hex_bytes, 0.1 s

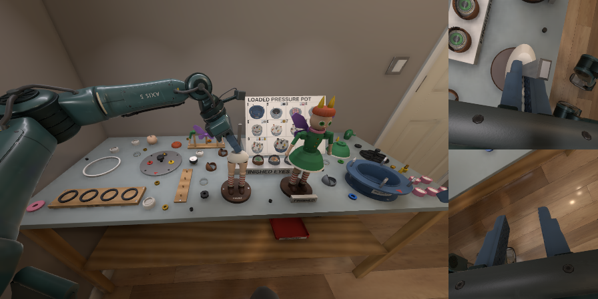R 502 260 212, 6 95 30, 98 1 -22, 35. L 41 249 400, 51 86 3, 5 0 -100, 5. Base. Camera 1200, 0 54 84, 100 0 0

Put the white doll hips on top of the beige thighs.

800800800800800800ADF7F4800814800800800FFF800800800
